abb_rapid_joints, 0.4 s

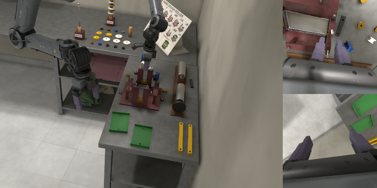R joints -29 -4 9 132 19 -93 -17, 283 -321 283, 17 -4 -98, 21 98 0, 94. L joints 48 46 -93 96 -58 -31 146, 347 239 154, -1 0 -100, -24 97 0, 27. Torso joints 688. Base. Camera 765 -1118 1084, -23 74 -62, 92 38 10
T_ROB_R: MoveAbsJ [-29.2,-3.5,9.0,132.1,19.2,-92.9,-16.5], vmax, fine, tool0;
T_ROB_R: g_MoveTo 94.0;
T_ROB_L: MoveAbsJ [48.4,45.7,-93.1,96.0,-57.5,-30.8,145.7], vmax, fine, tool0;
T_ROB_L: g_MoveTo 27.4;
Set_torso [687.9];
Set_base [0.0,0.0,0.0];

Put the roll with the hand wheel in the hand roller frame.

T_ROB_R: MoveAbsJ [-29.2,-3.6,9.0,132.0,19.2,-92.7,-16.6], vmax, fine, tool0;
T_ROB_L: MoveAbsJ [57.8,39.7,-93.9,94.1,-71.4,-30.2,136.4], vmax, fine, tool0;
T_ROB_L: g_MoveTo 67.4;
Set_torso [688.8];
Set_base [0.1,-0.2,0.0];
